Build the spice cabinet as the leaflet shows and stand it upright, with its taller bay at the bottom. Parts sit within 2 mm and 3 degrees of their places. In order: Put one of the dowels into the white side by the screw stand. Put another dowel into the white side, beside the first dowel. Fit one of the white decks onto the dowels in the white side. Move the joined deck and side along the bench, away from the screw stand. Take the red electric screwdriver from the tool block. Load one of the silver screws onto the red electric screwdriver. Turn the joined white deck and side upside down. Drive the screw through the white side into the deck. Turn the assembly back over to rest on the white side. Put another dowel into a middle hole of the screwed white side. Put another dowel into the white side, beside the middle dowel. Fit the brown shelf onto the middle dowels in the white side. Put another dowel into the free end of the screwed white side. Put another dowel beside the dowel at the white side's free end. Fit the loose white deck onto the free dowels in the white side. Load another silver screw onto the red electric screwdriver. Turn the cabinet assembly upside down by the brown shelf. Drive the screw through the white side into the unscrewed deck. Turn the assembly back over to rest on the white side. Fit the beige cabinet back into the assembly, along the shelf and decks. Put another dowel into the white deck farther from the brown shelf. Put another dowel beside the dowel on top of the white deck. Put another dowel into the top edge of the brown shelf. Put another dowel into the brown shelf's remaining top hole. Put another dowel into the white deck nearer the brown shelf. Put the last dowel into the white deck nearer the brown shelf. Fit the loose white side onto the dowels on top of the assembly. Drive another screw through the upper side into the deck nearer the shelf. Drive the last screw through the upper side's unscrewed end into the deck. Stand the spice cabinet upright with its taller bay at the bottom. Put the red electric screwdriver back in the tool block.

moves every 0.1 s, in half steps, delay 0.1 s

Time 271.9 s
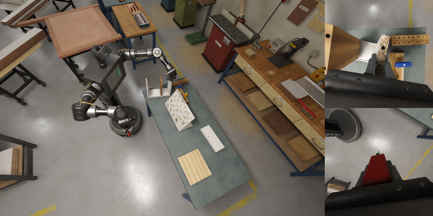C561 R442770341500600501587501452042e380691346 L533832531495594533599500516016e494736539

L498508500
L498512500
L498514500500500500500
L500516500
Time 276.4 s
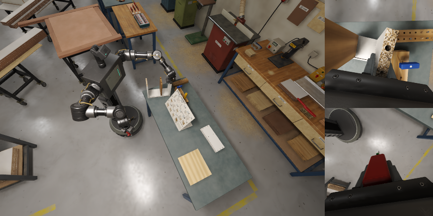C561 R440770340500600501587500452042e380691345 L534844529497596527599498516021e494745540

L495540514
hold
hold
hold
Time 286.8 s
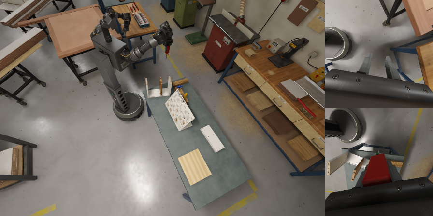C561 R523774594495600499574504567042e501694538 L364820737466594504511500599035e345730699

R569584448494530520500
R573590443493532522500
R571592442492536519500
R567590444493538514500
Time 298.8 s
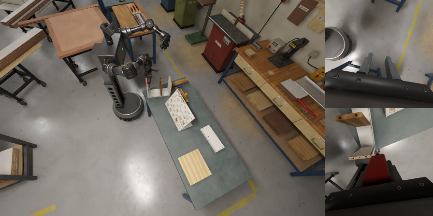C561 R470786489500600500524500403042e438700439 L512820652484594531589500545035e470730648

R500498504 B500500477
L500500504 B500500487
L498500505
R500496504
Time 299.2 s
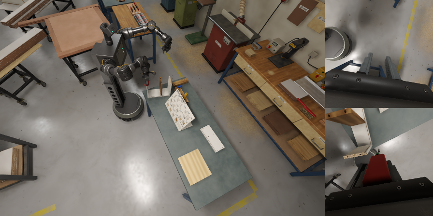C561 R467786484500600500520500402042e432700436 L516820646486594531591500541035e474730643

hold
hold
hold
hold
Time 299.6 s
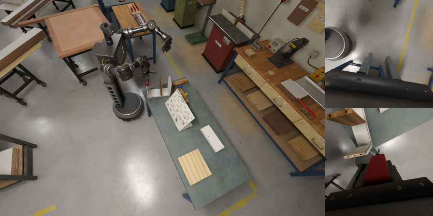C561 R467786485500600500520500402042e433700436 L516820646486594531591500541035e474730644

E506500
E527500
E554500
E573500
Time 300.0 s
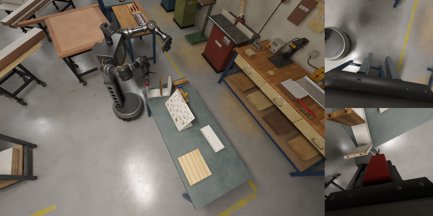C561 R467786485500600500520500402042e433700436 L516820646486594531591500541035e474730644

E570500
hold
hold
hold
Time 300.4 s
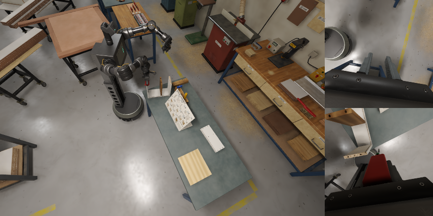C561 R467786485500600500520500402042e433700436 L516820646486594531591500541035e474730644

hold
hold
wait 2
L500510486492514501500
L501522470484528500500
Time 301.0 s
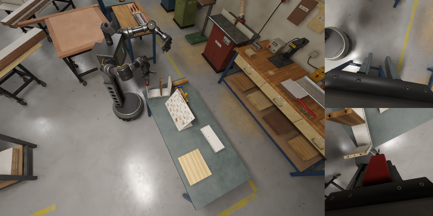C561 R467786485500600500520500402042e433700436 L516820646486594531591500541035e474730644

L501534454476540501500
L502538445472548501500
L502542441468552501500
L502540439468552501500
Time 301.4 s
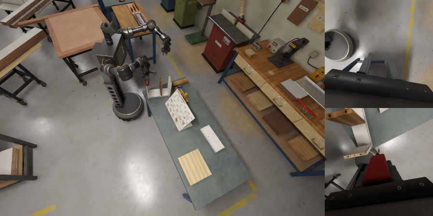C561 R467786485500600500520500402042e433700436 L517827636492598518599505513035e473732649

L502540439468552499500e495532529
L502538439470552497500
L500538442469552495500
L497536438469554493500
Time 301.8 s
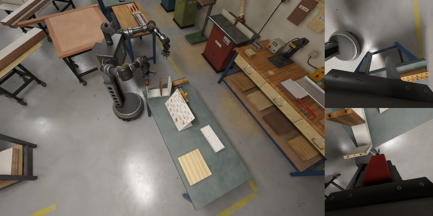C561 R467786485500600500520500402042e433700436 L517835625496600499597504476035e472738653

L495534438469552489500
L495532438468550487500
L495530438468550485500
L493530436468550485500
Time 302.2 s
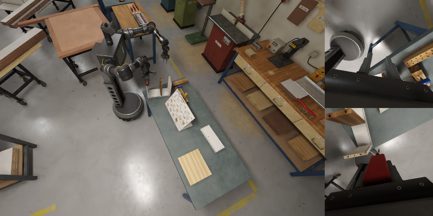C561 R467786485500600500520500402042e433700436 L516842612499598479582489444035e471744657

L493528438470550481500
L493526436470550479503
L491524439469548477500
L491522439469546473500e495534509
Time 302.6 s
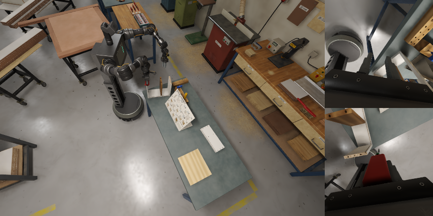C561 R467786485500600500520500402042e433700436 L515848598500590457552464423038e471751659

L492520441471544471500
L490520443471542469500
L490518443470540467500
L490516443470540465503
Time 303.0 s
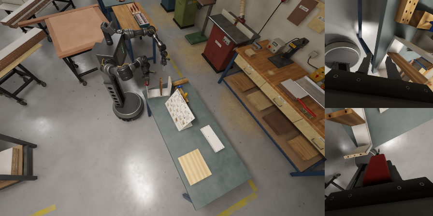C561 R467786485500600500520500402042e433700436 L514852588502581442523443421038e470758660

L490514443470538461500
L488514445472536461500
L488514447471532459500
L488512447473532455500
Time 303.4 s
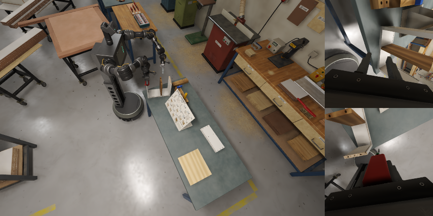C561 R467786485500600500520500402042e433700436 L511855575505565424482426435041e468768659

L487512451473528453500
L487508451473526451500
L485508453475524450500
L487506453474522448500
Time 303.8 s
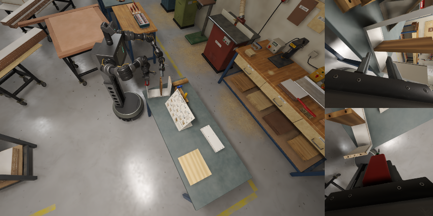C561 R467786485500600500520500402042e433700436 L509857565508548413447428455041e466778656

L487506455476518446500e489556475
L485506457476516446500e487556471
L486504461478514446500
L484506464478510444500
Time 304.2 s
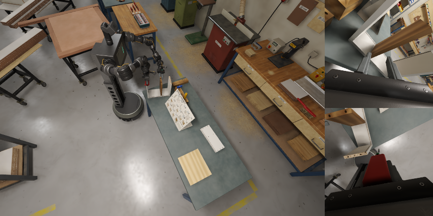C561 R467786485500600500520500402042e433700436 L507858558511532406422444472041e464789651

L486504465478506444500
L484504465480504442500
L486502467480504444500
L485504471483504450500
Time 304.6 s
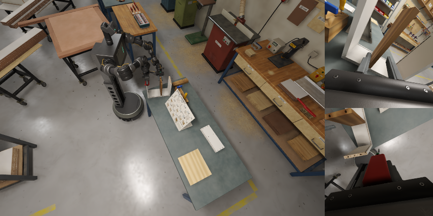C561 R467786485500600500520500402042e433700436 L504859551516513402405476481041e458802644

L487502477486502461500
L490500485489500471500
L495500492494500485500
hold
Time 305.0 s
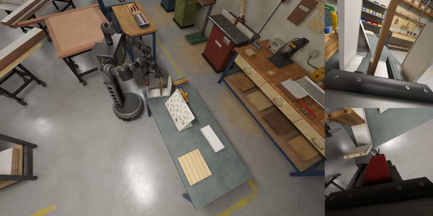C561 R467786485500600500520500402042e433700436 L502860546516500401401499484041e453810637

hold
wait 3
L500498498
hold
hold
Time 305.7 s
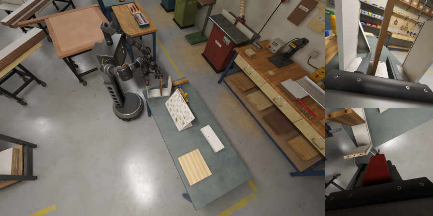C561 R467786485500600500520500402042e433700436 L502859546516500401401500484041e454810637

hold
L504500477
L507500455500500498500
L509500437
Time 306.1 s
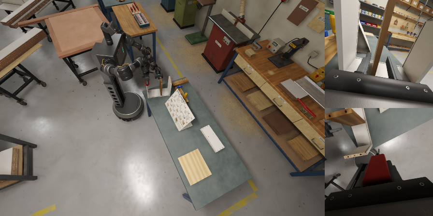C561 R467786485500600500520500402042e433700436 L503859542516500401401500484041e454811633

L509500437500500500493
L509500435
L509500435500500500495
L508500441
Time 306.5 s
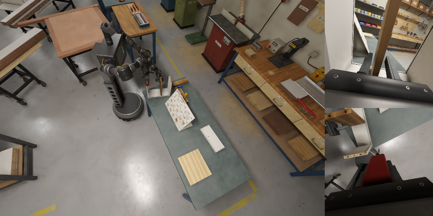C561 R467786485500600500520500402042e433700436 L505859528515500401401500485030e453813621

L507498453
L503500474
hold
hold
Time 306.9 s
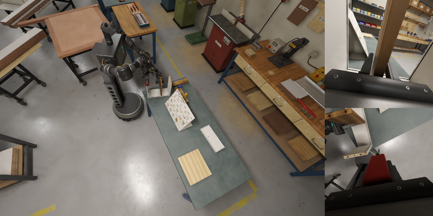C561 R467786484500600500520500402042e433700436 L506859523515500401401500485030e451814614

hold
hold
hold
L500498500500500500494
L502498496
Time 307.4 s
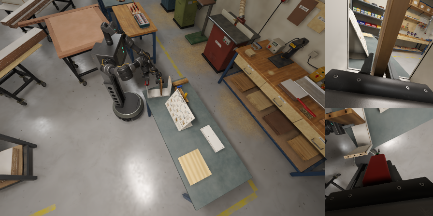C561 R467786485500600500520500402042e433700436 L506859523515500401401500485030e452814614

L501500492
L501500488
L500500486
L501498488
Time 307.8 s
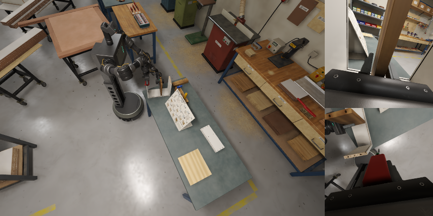C561 R467786485500600500520500402042e433700436 L506859521515500401401500485025e451814611

hold
hold
L500500500500500500476
L500500500
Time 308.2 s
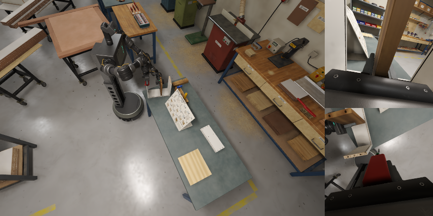C561 R467786485500600500520500402042e433700436 L506859520515500401401500485017e451814611

hold
hold
hold
hold
L500496500
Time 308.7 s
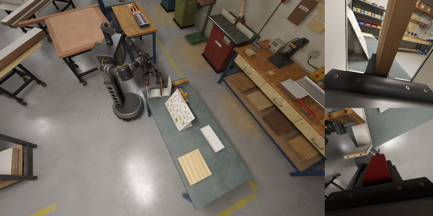C561 R467786485500600500520500402042e433700436 L506859520516500401401500484016e451814610

L500492500
L500488500
L500484500
L498484500500500500500
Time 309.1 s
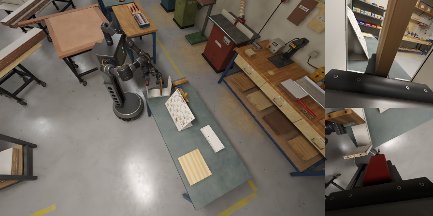C561 R468786484500600500520500402042e433700436 L506859520516501401401500484016e452813612

hold
hold
hold
hold
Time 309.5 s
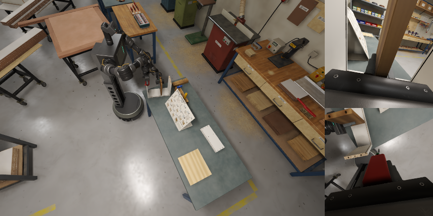C561 R468786484500600500520500402042e433700436 L506858520516501401401501484016e453812613

hold
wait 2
L496472500495500507500
L496452500494500515500
L494430501491500531500
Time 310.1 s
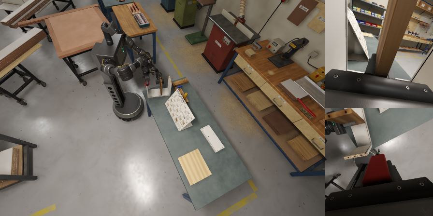C561 R468786484500600500520500402042e433700436 L506856520516500401401499484016e455810617

L490420503491502543500
L486426501489502551500e536456550
L488444501487502552500e520472532
L486466500488502554500
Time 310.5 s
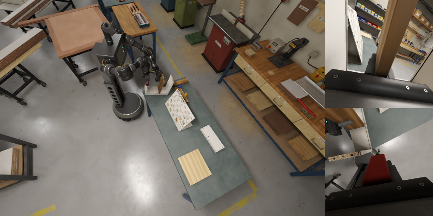C561 R468786485500600500520500402042e433700436 L504843520516500401408465485016e462801627

L490474499490502553500
L488482499490502553500
L488486501490500553500
L486490500490500553500
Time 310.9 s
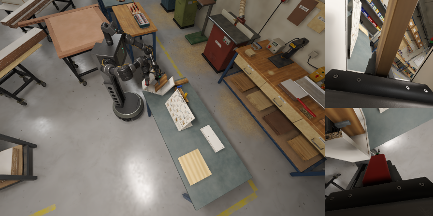C561 R468786484500600500520500402042e433700436 L503840519515500401424437488016e462801631

L488490499490500553500
L486492500488500556500
L488494499490500555500
L488492499490500553500
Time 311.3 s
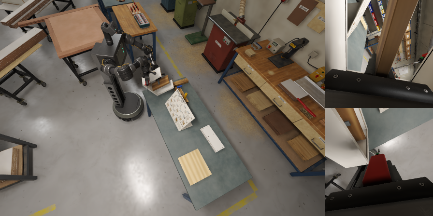C561 R468786484500600500520500402042e433700436 L501840519516500401456410493016e460803633

L486492500490500553500
L486494500488500554500
L486492500490500553500
L488494499490502553500
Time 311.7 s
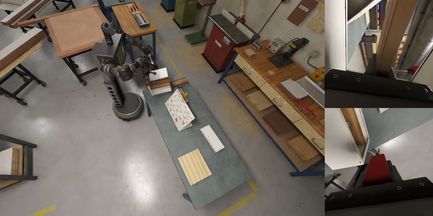C561 R468786484500600500520500402042e433700436 L499840519516500401492400499016e457806635

L488492499490500553500e492510503
L488494499488500554500e490512501
L486492498490500553500
L488490499489502551500
